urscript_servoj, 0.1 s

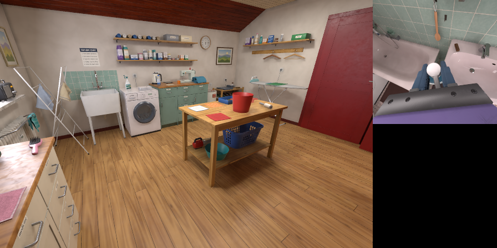R joints 6 4 -3 31 106 -8 103, 556 -173 434, 54 -50 -67, -67 -75 2, 30. Torso joints 183. Base. Camera -1576 -605 553, -91 18 -38, 19 98 -1
servoj([0.1110, 0.0633, -0.0547, 0.5369, 1.8522, -0.1331, 1.7987])
rq_move(173)
set_torso([0.183])
set_base([0.000, 0.000, 0.0000])

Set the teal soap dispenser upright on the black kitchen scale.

servoj([-0.0017, 0.0358, 0.0159, 0.5365, 1.8588, -0.1781, 1.7031])
rq_move(215)
set_base([0.000, 0.000, -0.0002])
